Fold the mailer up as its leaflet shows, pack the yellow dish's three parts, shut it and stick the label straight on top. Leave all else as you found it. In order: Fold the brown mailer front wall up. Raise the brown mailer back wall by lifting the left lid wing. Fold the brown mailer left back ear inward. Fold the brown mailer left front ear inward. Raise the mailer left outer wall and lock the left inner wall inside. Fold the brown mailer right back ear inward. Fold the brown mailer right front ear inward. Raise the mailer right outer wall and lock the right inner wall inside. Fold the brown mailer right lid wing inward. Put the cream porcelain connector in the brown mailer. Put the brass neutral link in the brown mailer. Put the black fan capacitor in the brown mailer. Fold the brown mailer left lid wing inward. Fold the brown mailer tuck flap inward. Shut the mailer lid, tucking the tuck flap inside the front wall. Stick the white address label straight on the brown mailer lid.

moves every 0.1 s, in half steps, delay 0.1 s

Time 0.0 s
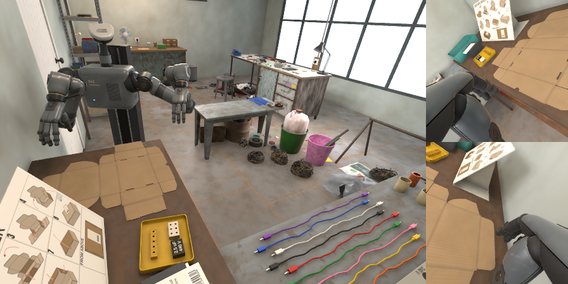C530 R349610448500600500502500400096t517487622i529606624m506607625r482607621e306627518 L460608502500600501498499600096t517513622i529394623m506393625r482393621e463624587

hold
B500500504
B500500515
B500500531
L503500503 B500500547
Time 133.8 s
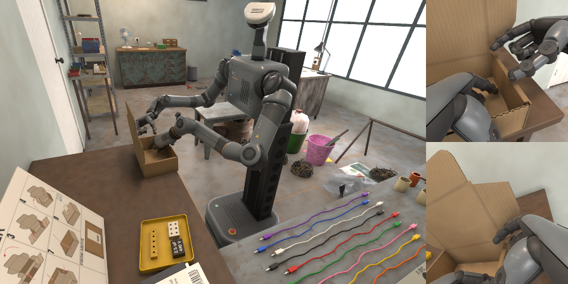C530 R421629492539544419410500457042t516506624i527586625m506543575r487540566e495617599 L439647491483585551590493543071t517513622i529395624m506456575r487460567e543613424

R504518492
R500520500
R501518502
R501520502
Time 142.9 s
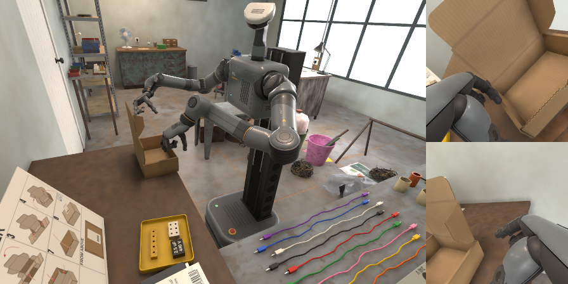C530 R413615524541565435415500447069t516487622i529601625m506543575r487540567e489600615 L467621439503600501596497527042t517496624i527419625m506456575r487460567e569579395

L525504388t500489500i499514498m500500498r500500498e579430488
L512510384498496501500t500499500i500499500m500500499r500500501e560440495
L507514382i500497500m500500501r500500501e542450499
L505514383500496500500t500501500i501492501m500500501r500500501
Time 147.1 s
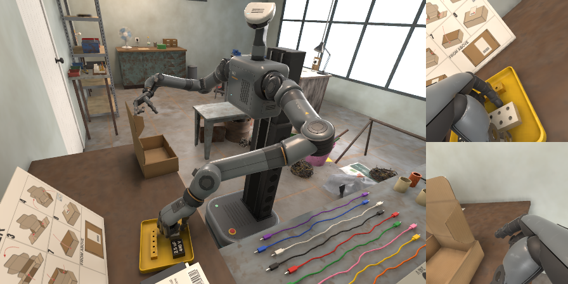C530 R413615524541564435415500447069t516487622i529601625m506543575r487540567e489600616 L475649366500600500592500540024t517483623i526428625m506456575r487460567e582575395

Lt500496500i500506500
Lt500496500i499506500
Lt500496500i499506500
Lt500499500i500502499
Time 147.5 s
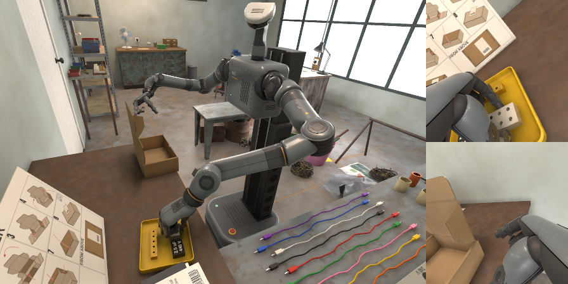C530 R413615524541564435415500447069t516487622i529601625m506543575r487540567e489600616 L475648366500600500592500540018t517480624i525434625m506456575r487460567e582575395

L502504499t500493499i499509497m500500499r500500499
Lt501485497i499515495m500500497r500500497
Lt502480495i498520493
Lt502480495m500500497r500500497
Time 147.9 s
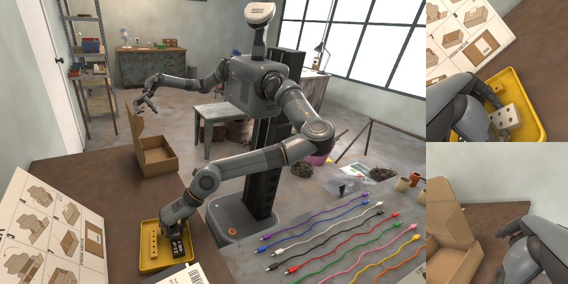C530 R413615524541564435415500447069t516487622i529601625m506543575r487540567e489600616 L475648366500600500592500540016t516479623i525436625m506456573r487460566e582575395

Lt503480495m500500497r500500497
Li498519493m500500497r500500497
Lm500500497r500500497
hold
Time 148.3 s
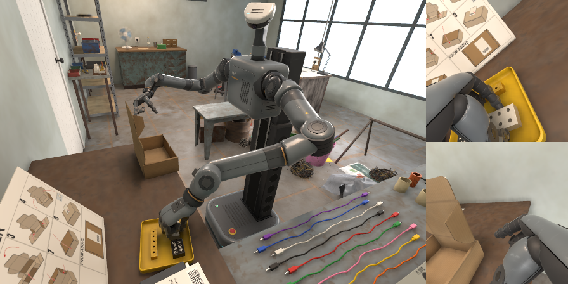C530 R413615524541564435415500447069t516487622i529601625m506543575r487540567e489600616 L475649366500600500592500540015t515478623i525436625m506456569r487460562e582575395

Lm500500497r500500497
L501490497
L500466500m500500497r500499498
L497438514
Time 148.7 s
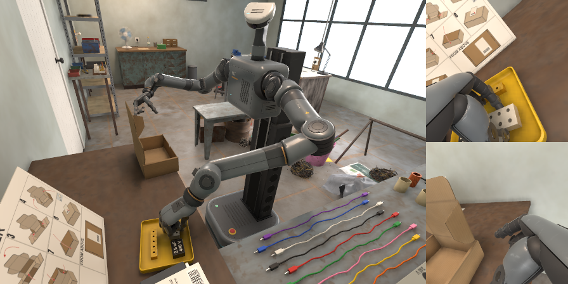C530 R413615524541564435415500447069t516487622i529601625m506543575r487540567e489600616 L475647366500600500592500540015t515478623i525436625m506456566r487460558e582574395

L493420539500498500500
L490418564500496500500t505480496m500499499r500499499
L486426582499494498500
L482446594499494498500
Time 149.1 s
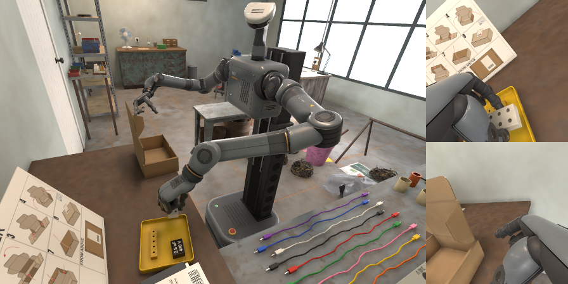C530 R413615524541564435415500447069t516487622i529601625m506543575r487540567e489600616 L473629379500600500590500543015t515478623i525436625m506455564r487458557e584566394

L477472605502494499500
L475490610502492499500
L474496612500492500500
L474496614500492500500e446548505
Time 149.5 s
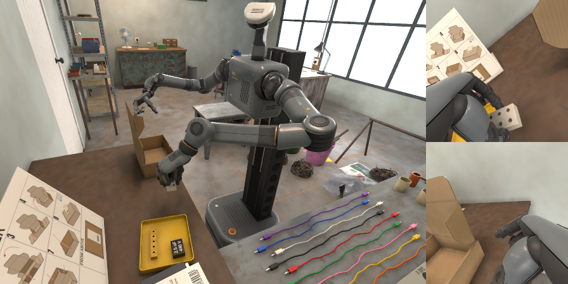C530 R413615524541564435415500447069t516487622i529601625m506543575r487540567e489600616 L468625399500600500588500547015t516478624i525436625m506455564r487458557e580570394

L474496614502494499500e437546509
L474498612502494499500
L473500610502494499500
L466498604500494500500
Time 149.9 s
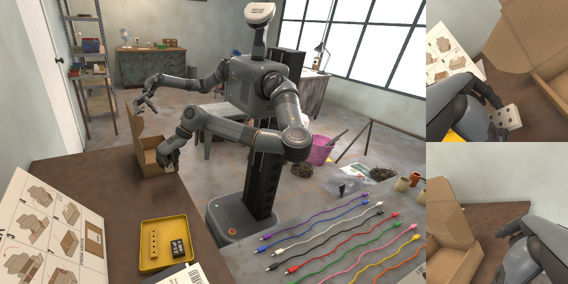C530 R413615524541565435415500447069t516487622i529601625m506543575r487540567e489600616 L461625423500600500586500552015t516478624i525436625m506455564r487458557e567581396

L459498596500494500500
L452500588500494500500
L447502582502494499500e410520544
L449510570502494499500
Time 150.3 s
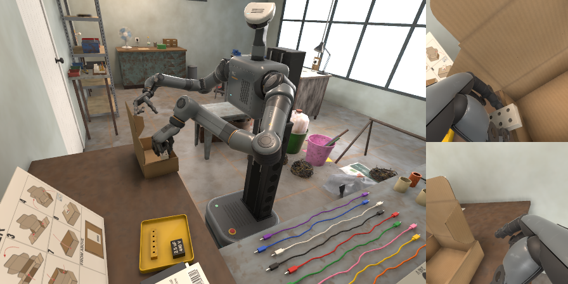C530 R413615524541565435415500447069t516487622i529601625m506543575r487540567e489600616 L452624444500600500583500556015t516478624i525436625m506455564r487458557e548591403

L456524559500494500500
L469544542t505480495r500499499
L485562518
L498574501
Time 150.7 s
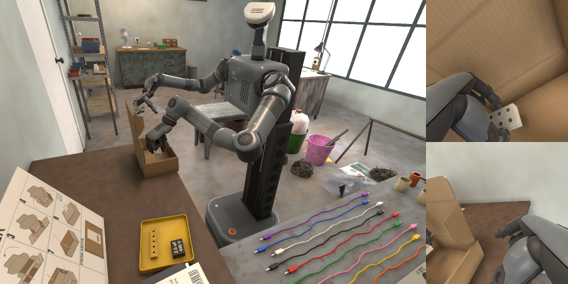C530 R413615524541564435415500447069t516487622i529601625m506543575r487540567e489599616 L443631455501600500581500558015t516478624i525436625m506455564r486457556e534595412

L503578497e515520505
L502562499e510514503
L500538500
L500520500
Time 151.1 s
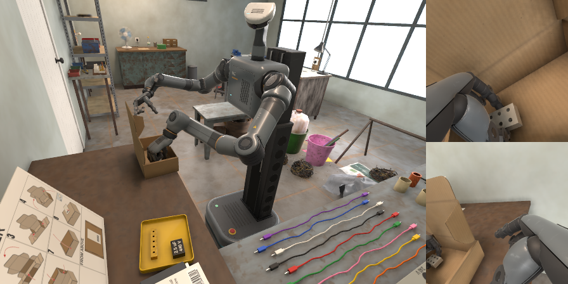C530 R413615524541564435415500447069t516487622i529601625m506543575r487540567e489600616 L443646454500600500581500558015t516478624i525436625m506455564r486457556e536599414

L500514500
L502512499
hold
hold
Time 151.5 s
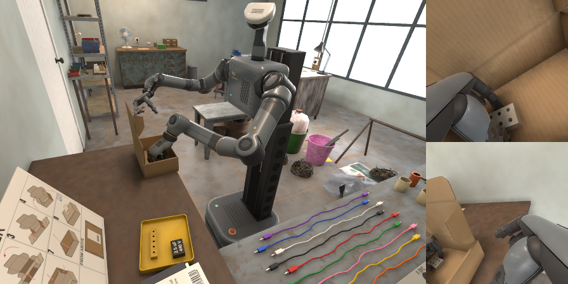C530 R413614524541564435415500447069t516487622i529601625m506543575r487540567e489600616 L443648455500600500581500558015t516478624i525436625m506455564r486457556e537600414

hold
L500500500500500500500
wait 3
Lt504483496i498517494
Lt502493499i499507498
Lt500501500i500499500
Lt500501500
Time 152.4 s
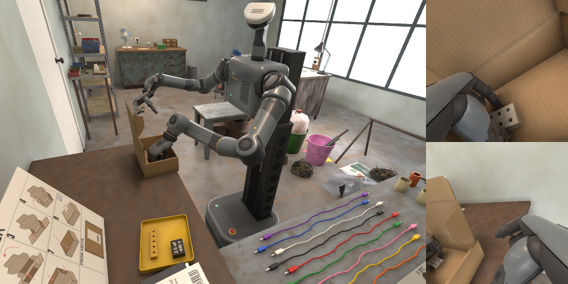C530 R413615524541564435415500447069t516487622i529601625m506543575r487540567e489600616 L443648455500600500581500558016t516478624i525436625m506455564r486457556e537601414

Lt500501500i500498500
Lt500502500i500498500
Lt500504500i500495500m500500501r500500501
Lt500507500i501489500m500501505r500501505
Lt500505500i501488500m500502507
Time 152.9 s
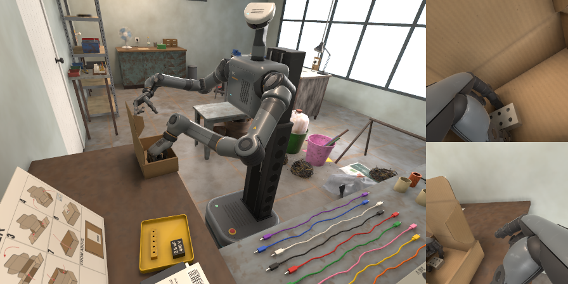C530 R413615524541564435415500447069t516487622i529601625m506543575r487540567e489600616 L443648455500600500581500558022t516482624i525431625m506455564r486457557e537601414

Lt501501500i501490500m500501507r500501505
Lt501498500i501494499m500500506r500501505
L500484500i500498499r500501505
L502464499t500495500i500502500r500501504
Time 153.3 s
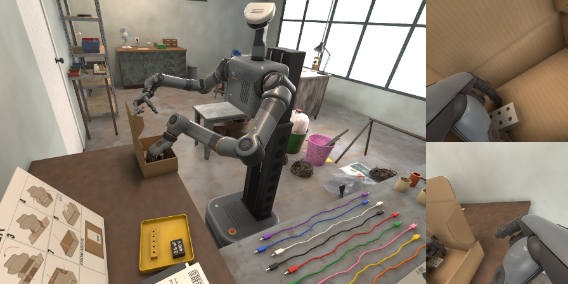C530 R413615524541564435415500447069t516487622i529601625m506543575r487540567e489600616 L443648455500600500581500558030t517485624i527420624m506457573r487459564e537601414

L502436499t500490499i499509500m500500499r500501500
L502412499t500499500i500501501m500500501r500501501
L512408485t500503500i500502500r500500501e496468478
L527422464499504498500e519466465
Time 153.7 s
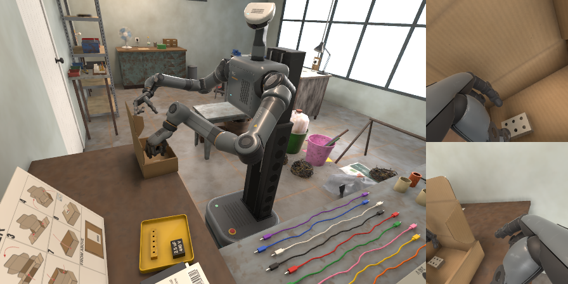C530 R413615524541564435415500447069t516487622i529601625m506543575r487540567e489600616 L444631453499600500581500558024t517481624i526423625m506457574r487460566e536596411

L547452436499506498500i500501500e557470451
L563484412500508500500e594472444
L559500395500510500500e608466445
L545502387500508500500e601458456
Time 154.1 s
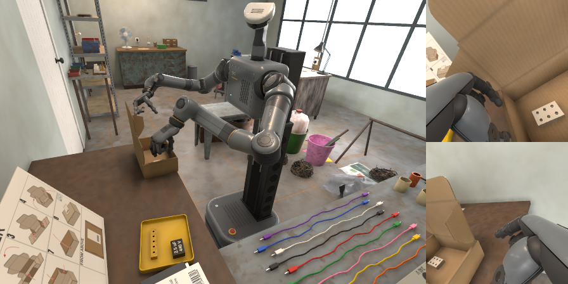C530 R413615524541564435415500447069t516487622i529601625m506543575r487540567e489600616 L456625436500600500585500553026t517483624i526424625m506456575r487460567e554589400

R500500500 L524500382500506500500
L507498380500506500500
L497498377500506500500
L494500376500506500500
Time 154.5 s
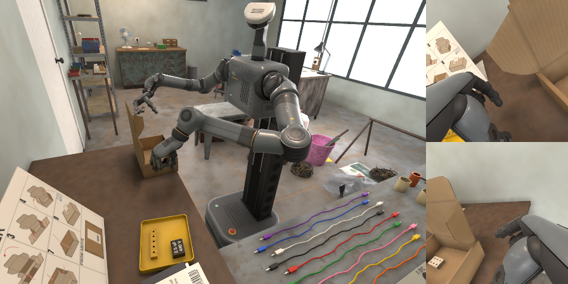C530 R413615524541564435415500447069t516487622i529601625m506543575r487540567e489600616 L459625413500600500587500550026t517483624i526424625m506456575r487460567e566582396

L496500375498504501500
L496498375498504501500e514470493
L496498380500504500500e506472493
L497500382500504500500
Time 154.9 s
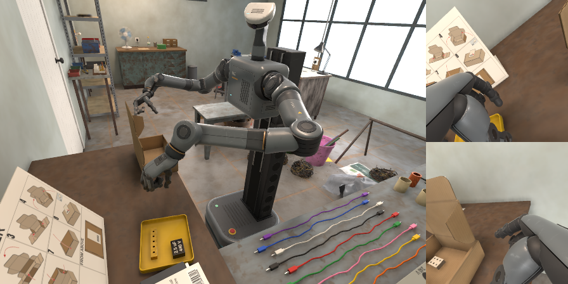C530 R413615524541564435415500447069t516487622i529601625m506543575r487540567e489600616 L459625386500600500589500546026t517483624i526424625m506456575r487460567e571575394

L504512392498504501500
L511522402499504503500
L517534413
L518536423498502501500
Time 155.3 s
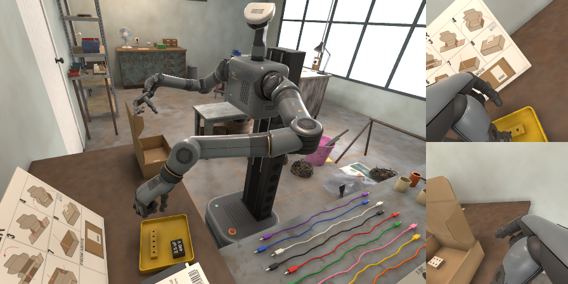C530 R413615524541564435415500447069t516487622i529601625m506543575r487540567e489600616 L460628363500600501590500543026t517483624i526424625m506456575r487460567e571573393

L513526450
hold
L500502500
hold
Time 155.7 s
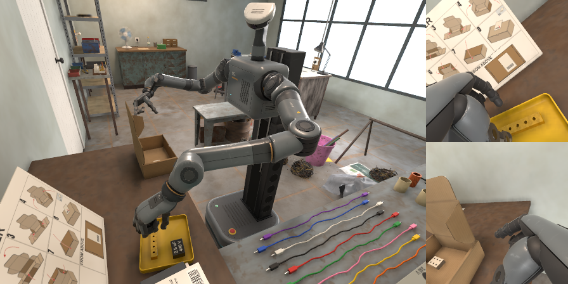C530 R413615524541564435415500447069t516487622i529601625m506543575r487540567e489600616 L463633355500600500591500543026t517483624i526424625m506456575r487460567e570574394

Lt500498500i500502500
L500516500t500495500i499505500
L500536500
L500546500t501496499i500504499
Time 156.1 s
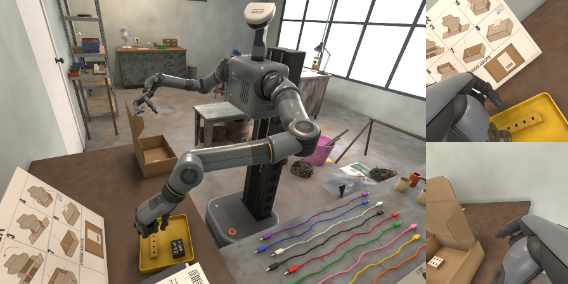C530 R413615524541564435415500447069t516487622i529601625m506543575r487540567e489600616 L463636355500600500590500543020t517480624i526428625m506456575r487460567e569576394

L500546500t501500500i500501500
L501540502t500498500i500503500
L501532502t500492499i499508499m500500498r500500498
L500528500t499500500i500499500m500499500r500501500
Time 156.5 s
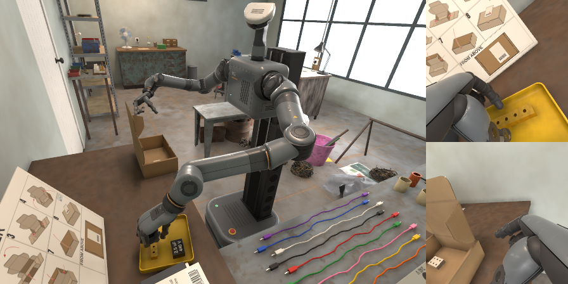C530 R413615524541564435415500447069t516487622i529601625m506543575r487540567e489600616 L463644355500600500591500543017t517478623i526431625m506456575r487460567e568579395

L500526500m500500501r500500501
L500518500t500504501m500500501r500500501
hold
hold
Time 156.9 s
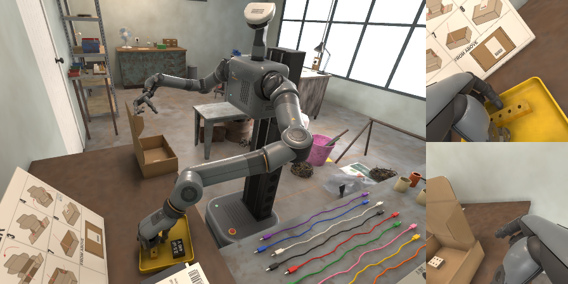C530 R413615524541564435415500447069t516487622i529601625m506543575r487540567e489600616 L462648355500600500591500542018t517477623i526430625m506456575r487460567e567582396

hold
Lt500498500i500501500
Lt500494500i500504500
hold
Li500504500
Lt500495500i500504500
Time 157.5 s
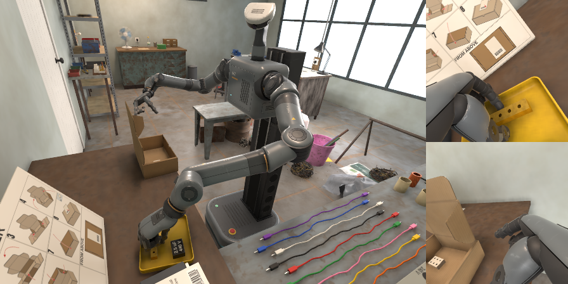C530 R413615524541564435415500447069t516487622i529601625m506543575r487540567e489600616 L463648355500600500591500542012t517474624i525433625m506456575r487460567e567582396

Lt500495500i500504500
Lt500495500i500504500
Lt500494500i500499500
Lt500494499i500499500
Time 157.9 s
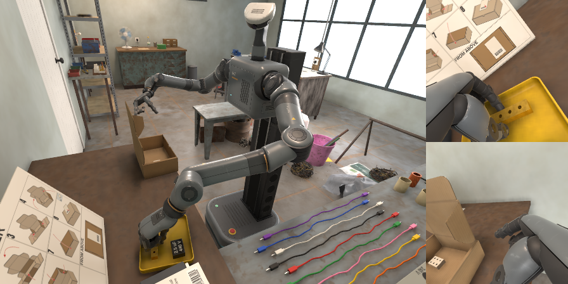C530 R413615524541564435415500447069t516487622i529601625m506543575r487540567e489600616 L463648355500600500591500543007t517470624i525437625m506456575r487460567e567582396

Lt500493499
Lt500497499i500501500
Lt501493498i500507498m500500499r500500499
Lt502486495i499514495m500500497r500500497
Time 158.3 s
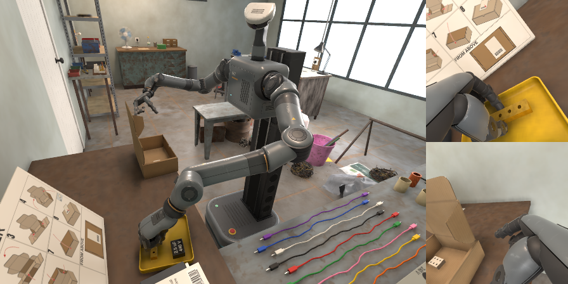C530 R413615524541564435415500447069t516487622i529601625m506543575r487540567e489600616 L463648355500600500591500542004t517467624i525436625m506456575r487460567e567582396

Lt502480493i498519493
Lm500500497r500500497
Lm500500497r500500497
Lt505482494m500500497r500500497
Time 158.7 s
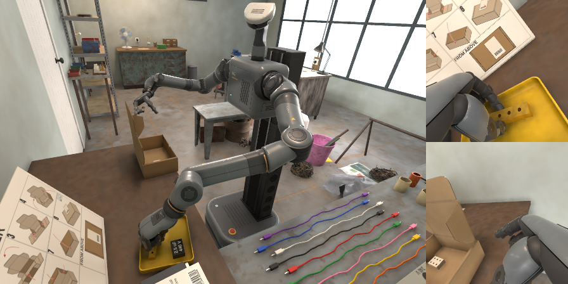C530 R413615524541564435415500447069t516487622i529601625m506543575r487540567e489600616 L462649355500600500591500543001t515465623i525438624m506456571r487460563e567582396

Lm500500497r500500497
hold
Lm500500497r500500497
hold
L500482500m500500497r500499498
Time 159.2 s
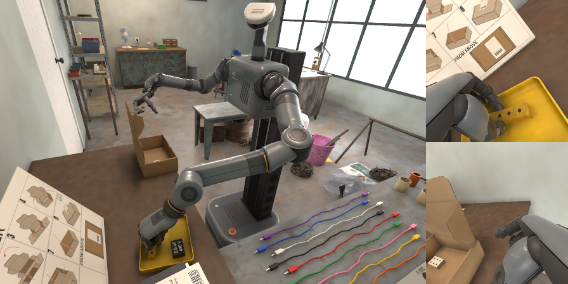C530 R413615524541564435415500447069t516487622i529601625m506543575r487540567e489600616 L462648355500600500591500542001t515465623i525438624m506456567r487460560e567582396

L501456502
L495426521500510500500e515456488
L492410552500522500500m500499498r500499499
L491414578500530500500
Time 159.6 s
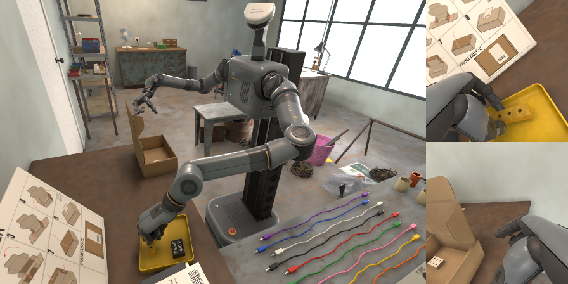C530 R413615523541565435415500447069t516487622i529601625m506543575r487540567e489600616 L462641357500600500592500540001t515465623i525438624m506456565r487459558e569577394

L491430595500534500500
L493454607500536500500
L496478617500538500500
L499492622502538499500
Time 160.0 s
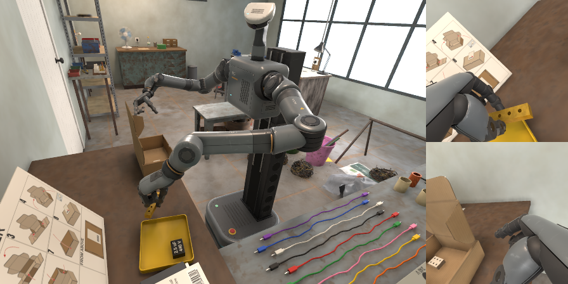C530 R413615524541564435415500447069t516487622i529601625m506543575r487540567e489600616 L460626379500600499599500514001t515465623i525438624m506455563r487458557e573570393

L499496622502538499500t507482493r500499500
L499498622502538499500
L499496622500538500500
L499496622500538500500
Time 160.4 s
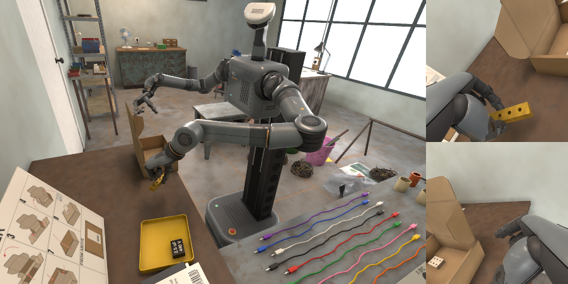C530 R413615524541564435415500447069t516487622i529601625m506543575r487540567e489600616 L459625402500600500599500488002t516464623i525437624m506455563r486457557e573571393

L498496620502538499500
L492498616502536499500e459518505
L481496610500534500500
L467498600500528500500
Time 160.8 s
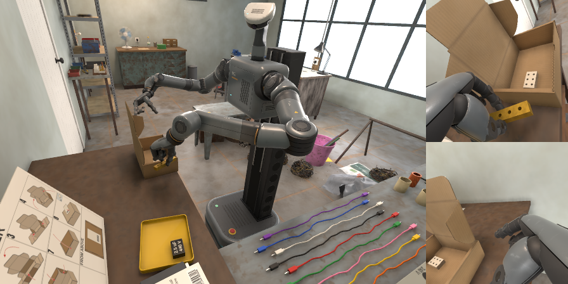C530 R413615524541564435415500447069t516487622i529601625m506543575r487540567e489600616 L458625428500600500592500461002t516465623i525437625m506455563r486457557e566575394

L454498590503524501500
L446498584503522501500
L443498581500520500500
L442498579500518500500
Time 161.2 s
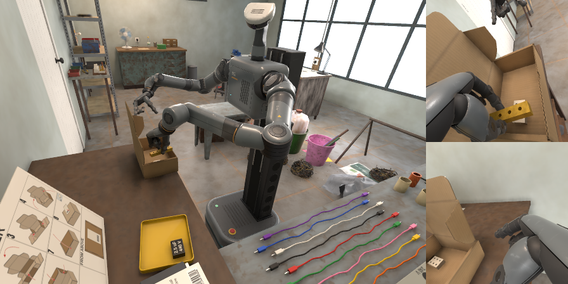C530 R413615524541565435415500447069t516487622i529601625m506543575r487540567e489600616 L448624448500600500583500444002t516465623i525437625m506455563r486457557e549581398

L444500579501518502500
L448510573501518502500
L455524562500516500500
L470546539500510500500
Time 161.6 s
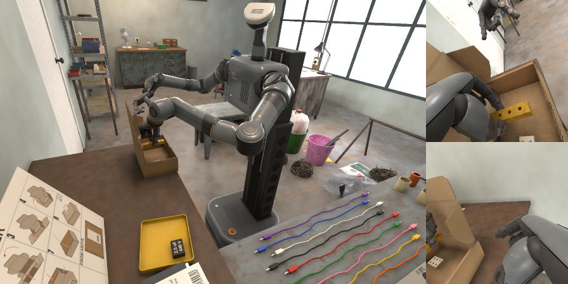C530 R413615524541564435415500447069t516487622i529601625m506543575r487540567e489600616 L436626465500600500574500433002t516465623i525437625m506455563r486457557e532584407

L488566515501504502500
L500578500
L503578497
L502556499
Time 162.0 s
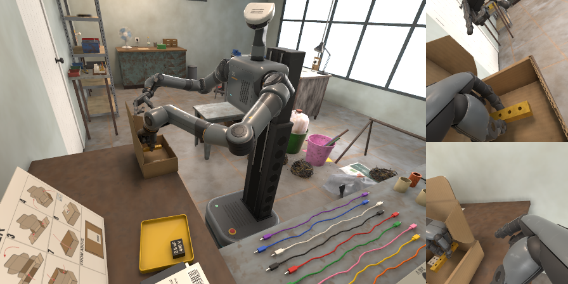C530 R413615524541564435415500447069t516487622i529601625m506543575r487540567e489600616 L431639470501600500570499429002t516465623i525437625m506455563r486457557e527589413

L500530500e503506503
L500516500
L502514499
L502508499
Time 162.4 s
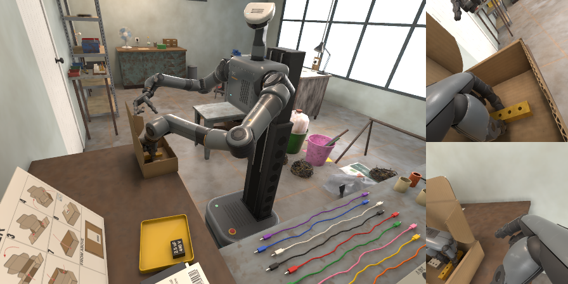C530 R413615524541564435415500447069t516487622i529601625m506543575r487540567e489600616 L432648470500600500571500429002t516465623i525437625m506455563r486457557e528592414

hold
hold
L500502500t504485495i499516494
Lt502494498i500507498
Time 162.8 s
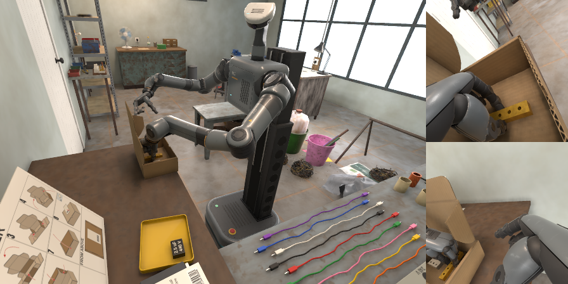C530 R413615524541564435415500447069t516487622i529601625m506543575r487540567e489600616 L432649470500600500571500429002t516465623i525437625m506455563r486457557e528593415

Lt500501500i500499500
Lt500501500
Lt500501500i500498500
Lt500502500i500498500
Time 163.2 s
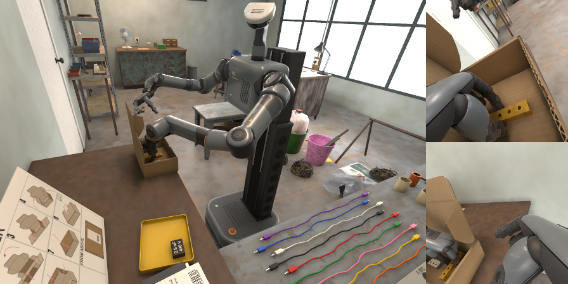C530 R413615524541564435415500447069t516487622i529601625m506543575r487540567e489600616 L432649470500600500570500429004t516466623i525435625m506455563r486457557e528593415

Lt500506500i500496500m500500501
Lt501511500i501494500m500501505r500502504
Lt501512500i501493500m500500506r500503506
Lt501511501i501494500m500500506r500502507
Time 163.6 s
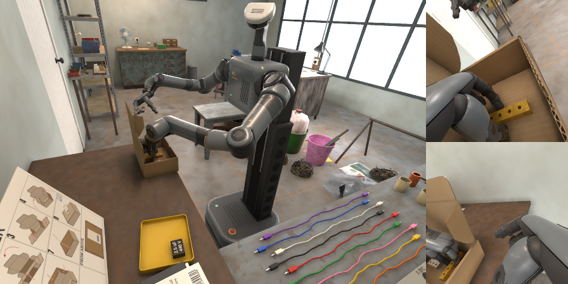C530 R413615524541564435415500447069t516487622i529601625m506543575r487540567e489600616 L432649470500600500570500429012t517472623i526431625m506456566r487458559e528593415

L500500500m500500506r500501506
L500484500t500502501i500502501m500501506r500500504
L502462499t500494500i500505500m500501504
L500432500t501485498i499512498m500500499r500499498
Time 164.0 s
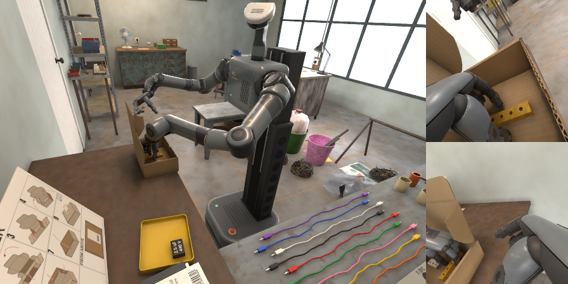C530 R413615524541564435415500447069t516487622i529601625m506543575r487540567e489600616 L432647470500600500570500429021t517479624i526428625m506456574r487460566e528592414

L502410499t500499500i500502500m500500501r500500501
L512408485500494500500t499503500r500500501
L525422465500486500500t499506501
L545452436500476500500i500499500
